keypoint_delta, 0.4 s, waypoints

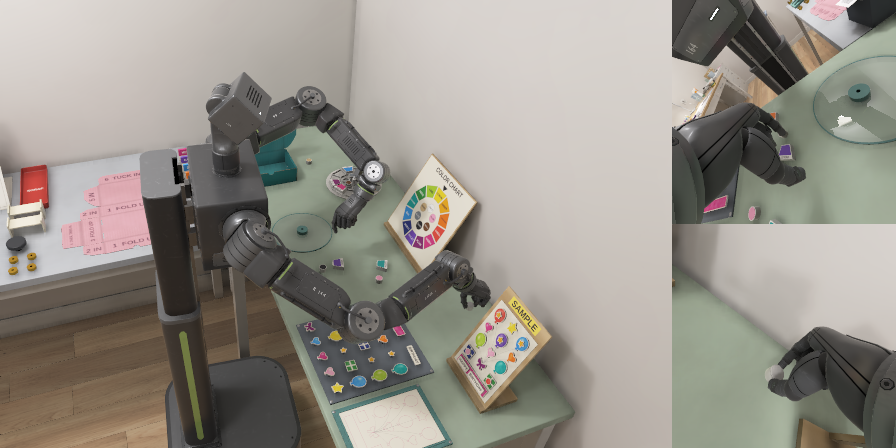R 432 1200 1129, 0 100 0, 96 0 26, 9, tips 14 23 104, 13 52 105, 5 38 53, -8 36 47, -19 35 43. L 80 1168 1408, -1 100 0, 81 0 58, 34, tips 13 -7 104, 13 -71 105, 6 -36 62, -8 -34 55, -18 -33 50. Base. Camera 1265, 3 64 77, 100 -5 0

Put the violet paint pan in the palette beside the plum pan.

R500500500509501501491501497t500511497i502489497m500500500r500500500l500499501 L484543433516499475487499523t500500500i500499500m500500499r500500499l500500500 B500500500
